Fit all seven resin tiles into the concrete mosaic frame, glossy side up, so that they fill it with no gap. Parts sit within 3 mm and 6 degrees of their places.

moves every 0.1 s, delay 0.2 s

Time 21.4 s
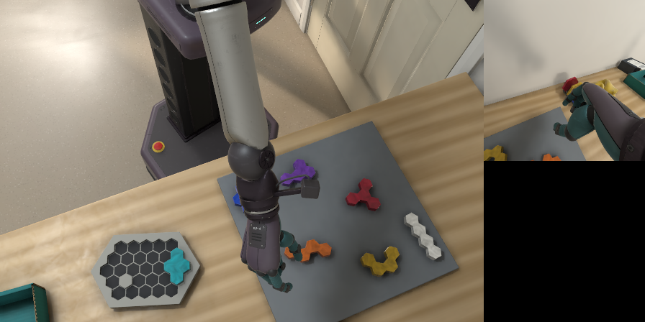C565 R527714290552584484470500404026t515518624i515575626m506544574r490540566l479539560e484614388

R536504499500477499500
R536505500500477499500
R536506501499478499500e501521480
R536508501499478499500e505523480
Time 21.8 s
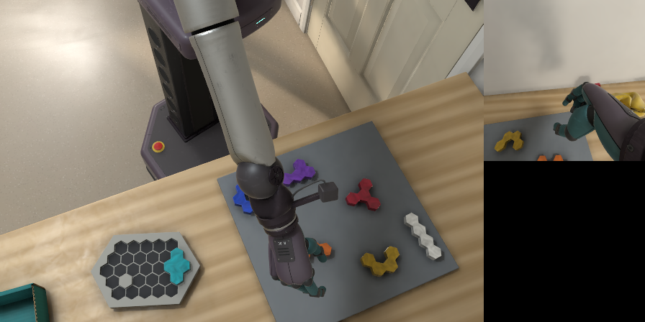C565 R540715290555584499498500400026t515518624i515575626m506544574r490540566l479539560e480620381

R536510502500478499500e508525480
R536512504500477499500
R536514505500477499500
R535517506500477499500
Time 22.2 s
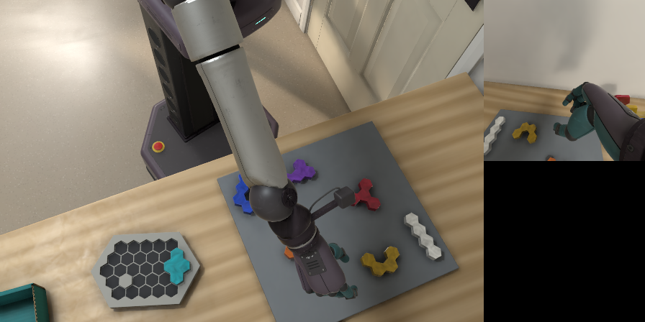C565 R553718290553583514525500403026t515518624i515575626m506544574r490540566l479539560e483629374

R535520506500478499500
R535526508500478499500
R534532508500478499500
R530540508500481500500
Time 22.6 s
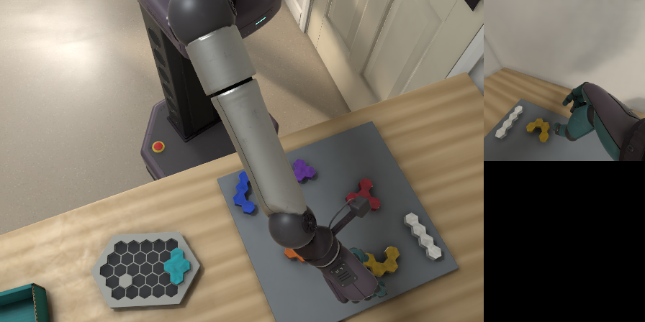C565 R565725292548583529551500414026t515518624i515575626m506544574r490540566l479539560e488641366

R524544507500485500500
R515540506500491500500
R507531504500495499500
R502518502
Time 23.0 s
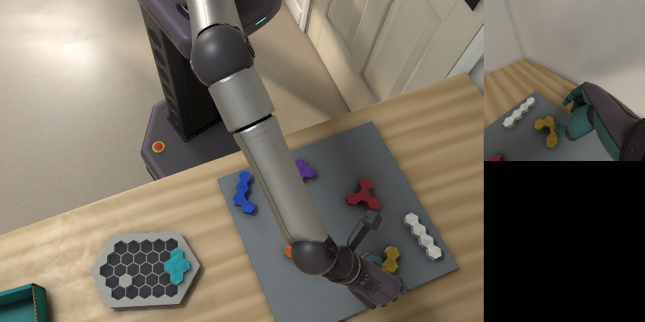C565 R575739295540583539569500428026t515518624i515575626m506544574r490540566l479539560e495658361

hold
hold
hold
R509508511499500501500
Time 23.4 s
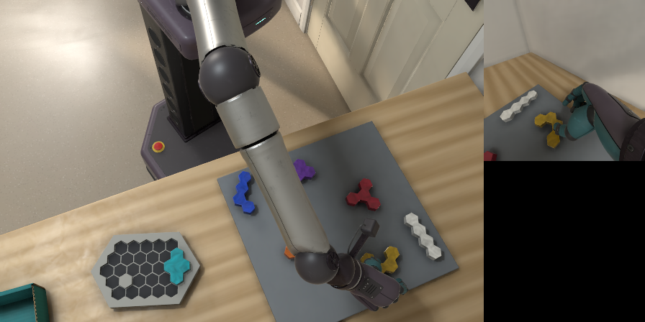C565 R576745296540582540571500430026t515518624i515575626m506544574r490540566l479539560e495662360

R517517520
R517522521
R509521512
R501517504
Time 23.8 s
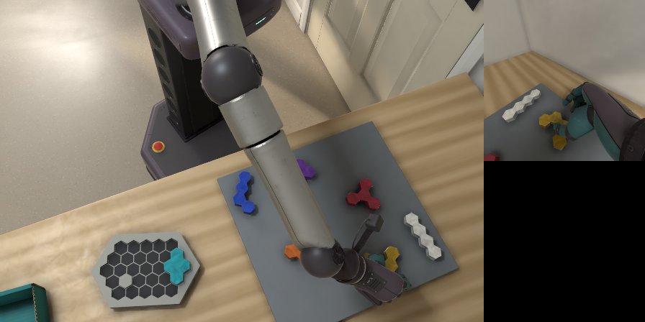C565 R581750301539583540571500430026t515518624i515575626m506544574r490540566l479539560e497663360

R499512501
R499506500
hold
hold
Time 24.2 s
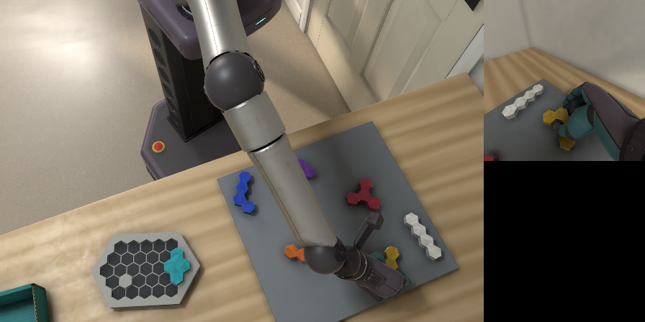C565 R581755301539583540571500430026t515518624i515575626m506544574r490540566l479539560e497666359

Rt500506500i500494500
hold
Ri500494500
Rt500504500i500494500
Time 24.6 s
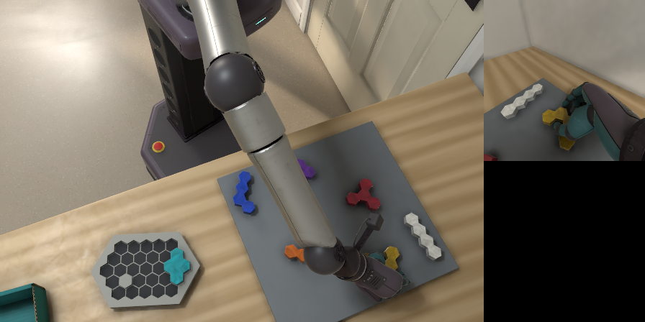C565 R581755301539583540571500430020t515522624i515571626m506544574r490540566l479539560e497666359

Rt500504500i500494500
Rt500504500i500494500
Rt500501500i500498500
Rt500506499i501492498m500500499r500500499l500500499
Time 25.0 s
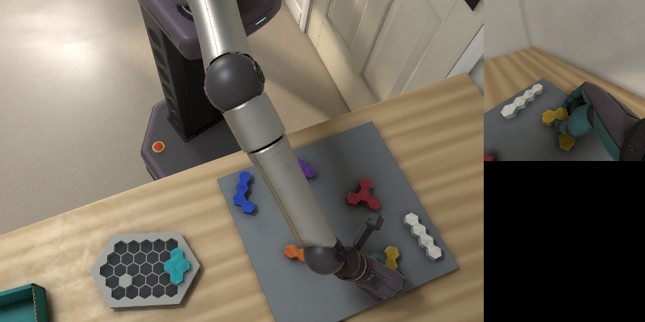C565 R581755301539583540571500430013t515526625i515565626m506544574r490540566l479539560e497666359

Rt501512497i502486496m500500497r500500497l501500497
Rt502518495i503482494
Rt501518495m500500497r500500497l501501497
Rt501519495i502482494m500500497r500500497l501501497
Ri502482494m500500497
Rm500500497r500500497l500500498
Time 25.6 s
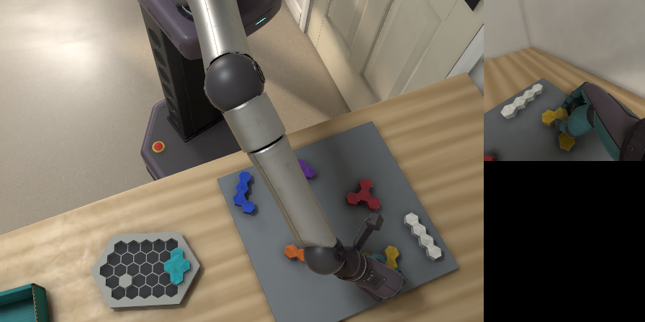C565 R581755301539583540571500430012t515527624i515564626m506544570r490540562l479540556e497666359

hold
Rt502518495m500500497r500501497l500500498
R500498501
R500492501m500500497r500501498l500501498
R499483501
R497473501500502500500m500501498r499501498
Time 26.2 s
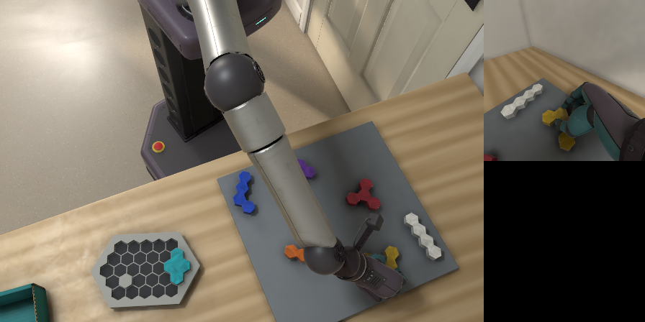C565 R581755301539583540571500430012t515527625i515564626m506544566r490541558l479540553e497666360

R493466500500504500500
R484461498500510500500m500501498r500501499l500501499
R475460496500517500500
R468465495500521500500
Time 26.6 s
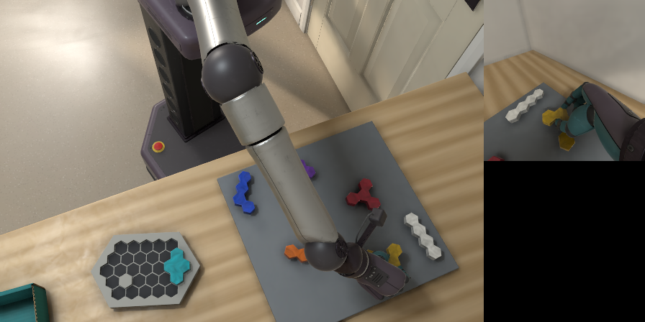C565 R580746301541583538569500427012t515527625i515564626m506545564r490542556l478541551e494656361

R466472496500523500500
R466480496500523500500
R466484496500523500500
R466487497500523500500
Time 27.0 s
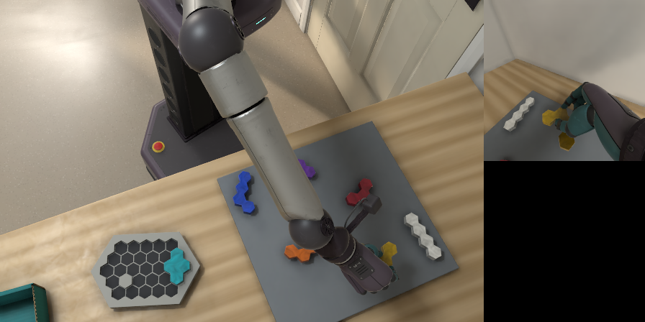C565 R570734299549583527548500412012t515527625i515564625m506545562r490542556l478542551e485641366

R467489498500523500500
R467491498500523501500
R466492499500523501500
R467493499500523500500
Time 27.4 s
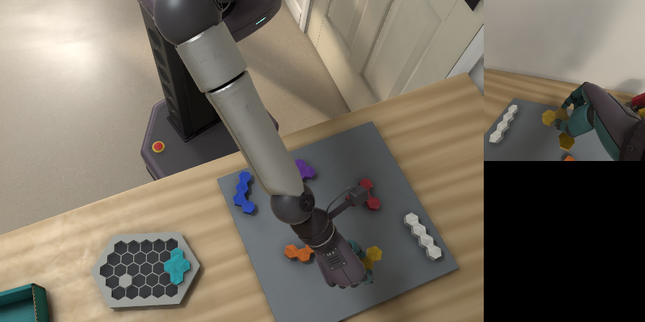C565 R558730297555583512522500402012t515527625i515564625m506545562r490542556l478542551e478632371

R466494500500523500500
R467496500500524500500e486491508
R467496501500524500500
R467498502500523500500
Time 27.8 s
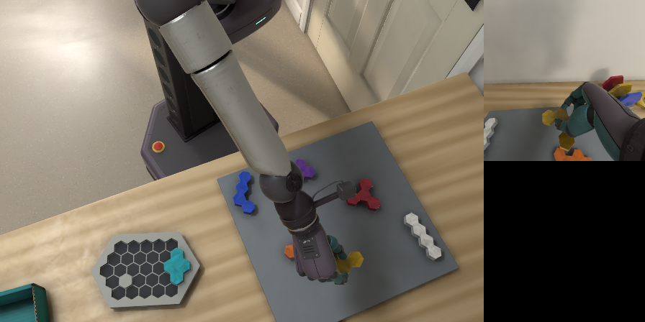C565 R546728295556583496493500400012t515527625i515564625m506545562r490542556l478542551e472628375

R467497502500523500500
R467499502500523500500
R468499502500523501500
R467500503500523501500
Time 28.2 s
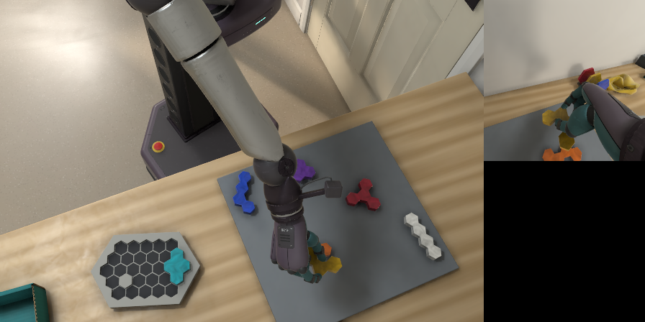C565 R535727295553583480465500406012t515527625i515564625m506545562r490542556l478542551e470625377

R468500504500523501500
R468500504500524500500
R468500504500524500500
R468501504500523500500
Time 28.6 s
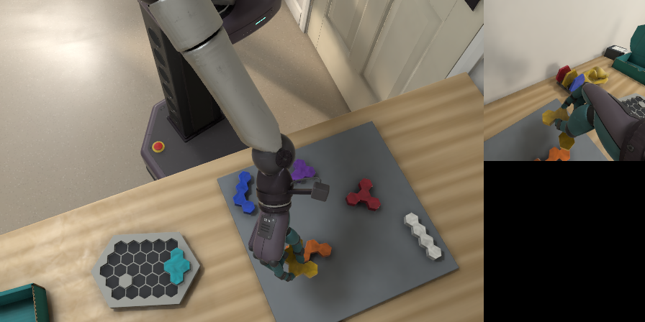C565 R523727295544583466440500420012t515527625i515564625m506545562r490542556l478542551e471623379

R467502505501523500500
R467502506500523500500
R467502506500524500500
R468503506500524501500e501505496
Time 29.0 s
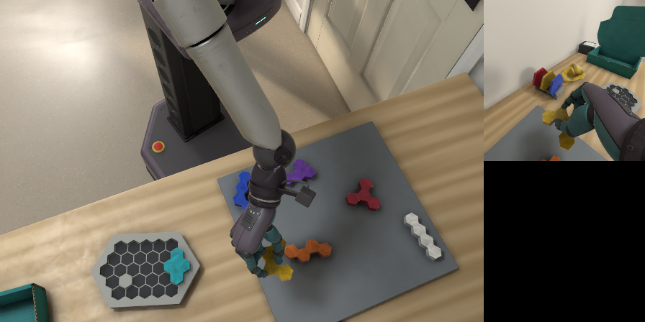C565 R511728296533583455420500440012t515527625i515564625m506545562r490542556l478542551e473622380

R468504506501524501500
R468504507501523500500
R467504507500523500500
R467504508500523500500
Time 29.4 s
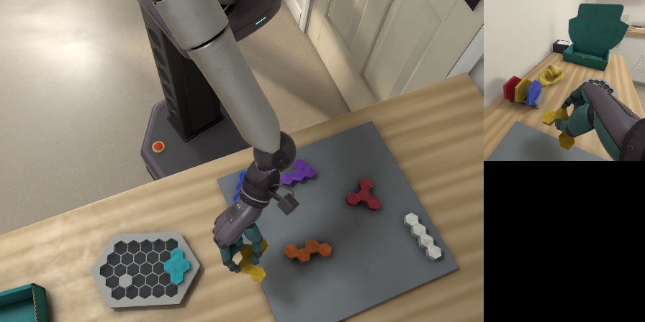C565 R499729298519583448406500466012t515527625i515564625m506545562r490542556l478542551e473623379

R467505508500524501500
R468505508500524500500
R468505508500524500500
R467505509500523500500
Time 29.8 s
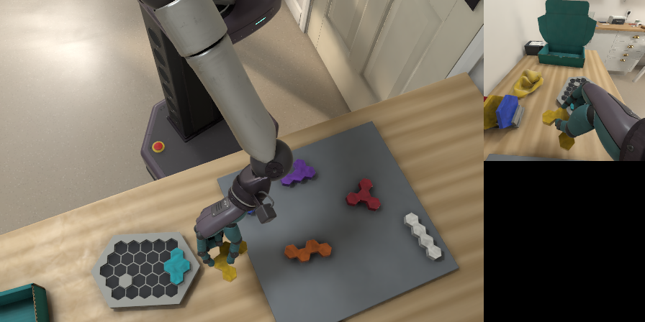C565 R487731300503583445400500494012t515527625i515564625m506545562r490542556l478542551e473626377

R466506510500523500500
R467507510500523500500
R467507510500523500500
R466508510500524500500
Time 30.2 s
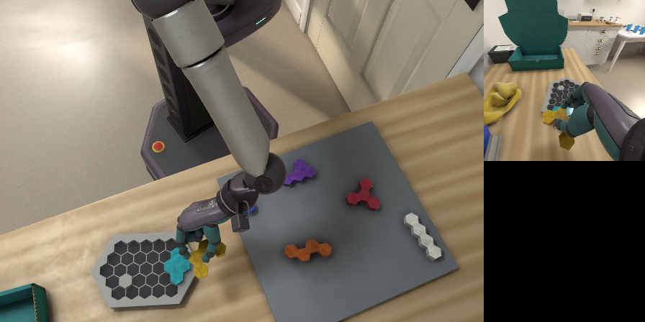C565 R475733303488583446402500522012t515527625i515564625m506545562r490542556l478542551e472629374

R466508511500524500500
R466509511500524500500
R467510512500523500500
R466512512500523500500
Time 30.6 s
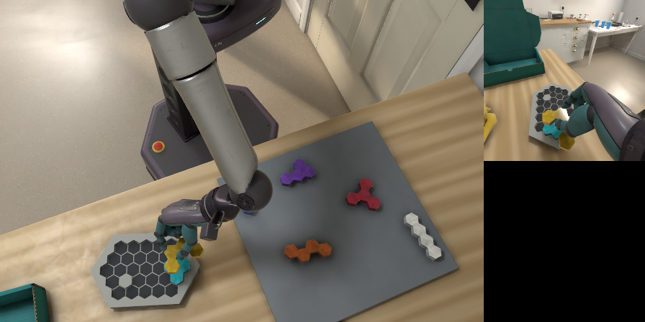C565 R462736307473583452413500549012t515527625i515564625m506545562r490542556l478542551e469633372

R466513512500523500500
R468514512500522500500
R470515511500520500500
R476517509500516500500
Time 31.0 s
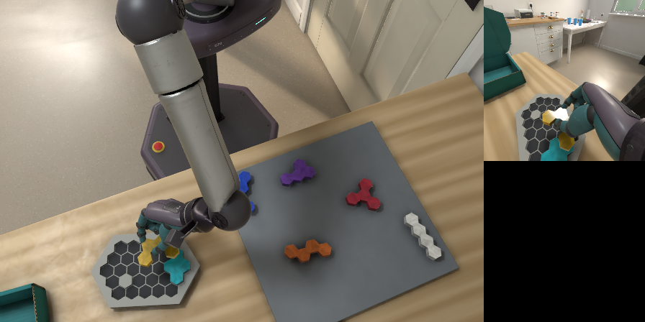C565 R450741311460583461430500572012t515527625i515564625m506545562r490542556l478542551e465639369

R483516507501511500500
R491511505500506500500
hold
hold
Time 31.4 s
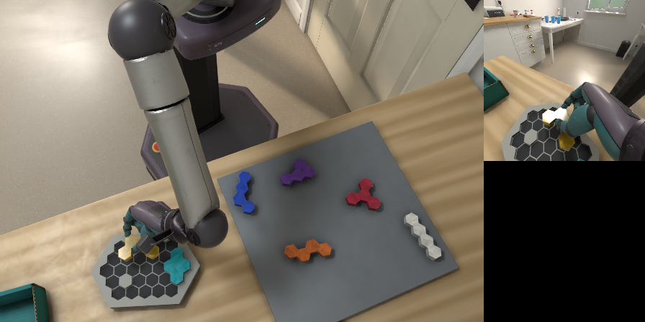C565 R442747314454583470445499583012t515527625i515564625m506545562r490542556l478542551e462645366

hold
hold
R501500500
R501501498
R501502497500500501500
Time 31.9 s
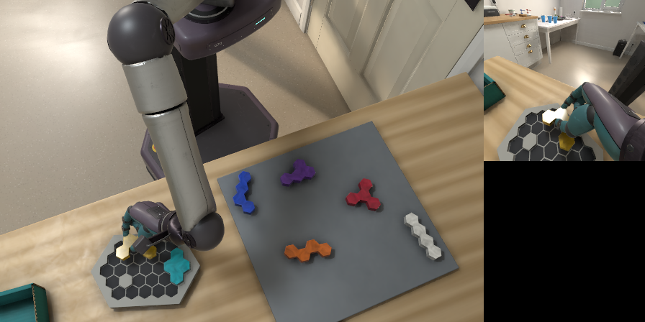C565 R441747314453583470446500584012t515527625i515564625m506545562r490542556l478542551e462645366

R501502497
R501503498
R500503499t502519494i503483494r499501500
R500504500
